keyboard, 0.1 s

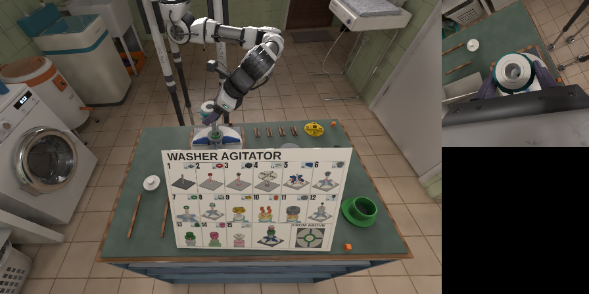R -63 433 485, -60 79 13, 21 0 98, 68. Base. Camera 627, -5 78 62, 100 7 0

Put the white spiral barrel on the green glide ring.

> d1 x10
